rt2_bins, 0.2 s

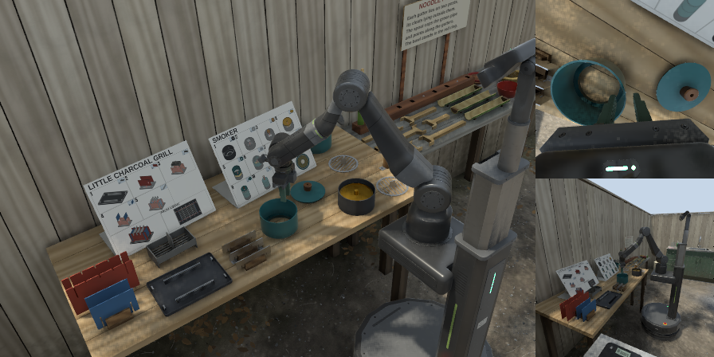R 494 292 102, 0 0 -100, 54 -84 0, 30. Base. Camera -793 1118 1331, 69 -41 -60, -55 -83 -8

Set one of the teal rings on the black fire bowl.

0 128 128 111 128 128 128 186 128 128 128
